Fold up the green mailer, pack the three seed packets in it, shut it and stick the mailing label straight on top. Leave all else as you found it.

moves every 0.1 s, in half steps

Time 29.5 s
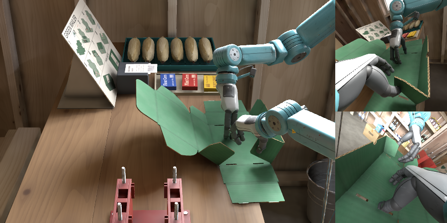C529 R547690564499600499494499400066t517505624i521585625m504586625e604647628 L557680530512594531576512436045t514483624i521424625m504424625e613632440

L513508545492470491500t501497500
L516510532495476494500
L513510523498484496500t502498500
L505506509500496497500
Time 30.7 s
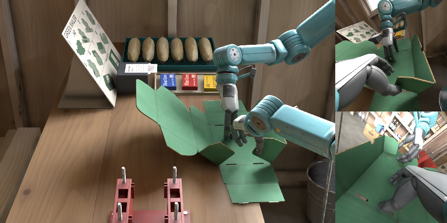C529 R547690564499600499494499400066t517505624i521585625m504586625e604647628 L556680525523595521554505416044t516483625i521424625m504424625e606629443

L484504449500536510500
L493504431505528516500
L507502419512518524500
L521502430519508527500
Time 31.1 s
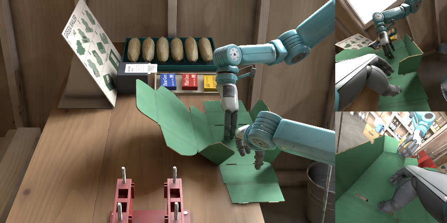C529 R547690564499600499494499400066t517505624i521585625m504586625e604647628 L556681511512597523537517409044t515483625i521424625m504424625e611627438

L533502454525498527500e576494447
L544506473526492525500
L552508482527488524500
L554510489528488522500
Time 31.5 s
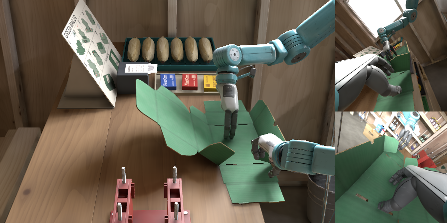C529 R547690564499600499494499400066t517505624i521585625m504586625e604648628 L565681505493591542538541417044t515483625i521424625m504424625e629627428

L549510495527486521500
L543512500526486522500
L538516499526486522500
L531522499526486522500
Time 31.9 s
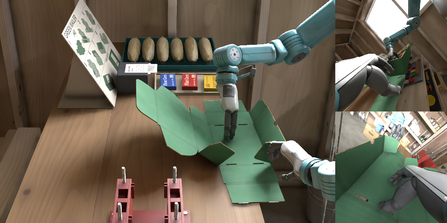C529 R547690564499600499494499400066t517505624i521585625m504586625e604648628 L574683505474578556537562431044t515483625i521424625m504424625e647633427

L523526500523486520500
L512530501516488512500e558558552
L499534502509492507500
L490532503505496504500
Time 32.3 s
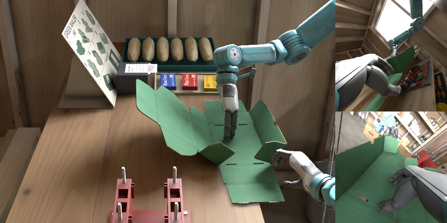C529 R547690564499600499494499400066t517505624i521585625m504586625e604648628 L575689506463569562536572441044t515483625i521424625m504424625e660644437

L486524505503498502500
L479514504
L470506502
L467502500
